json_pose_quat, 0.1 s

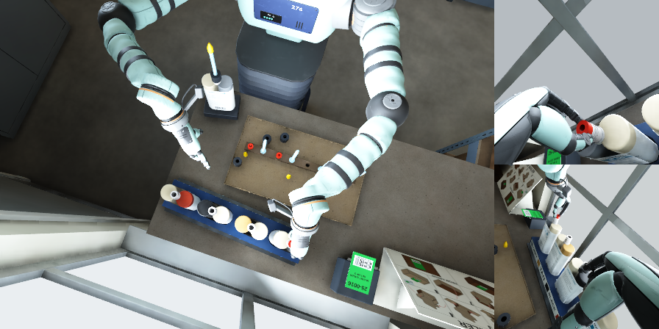R 567 -85 311, -13 22 -97, 86 52 0, 61, tips 13 -11 103, 13 89 104, 5 37 63. L 730 220 245, 2 0 -100, -94 -33 -2, 9, tips 13 -24 104, 13 -54 106, 5 -38 53. Base. Camera 721 90 1061, -20 -7 -98, -31 95 0
{"right": {"position": [0.567, -0.085, 0.311], "rotation": [0.112, -0.489, -0.863, -0.061], "gripper": 0.061, "thumb": [0.013, -0.011, 0.103], "index": [0.013, 0.089, 0.104], "middle": [0.005, 0.037, 0.063]}, "left": {"position": [0.730, 0.220, 0.245], "rotation": [0.006, -0.816, 0.578, -0.008], "gripper": 0.009, "thumb": [0.013, -0.024, 0.104], "index": [0.013, -0.054, 0.106], "middle": [0.005, -0.038, 0.053]}, "base": [0.000, 0.000, 0.000]}

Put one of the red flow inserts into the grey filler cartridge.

{"right": {"position": [0.567, -0.085, 0.310], "thumb": [0.013, -0.010, 0.104], "middle": [0.005, 0.036, 0.063]}, "left": {"gripper": 0.011, "thumb": [0.013, -0.022, 0.104], "index": [0.013, -0.055, 0.106], "middle": [0.005, -0.037, 0.054]}}
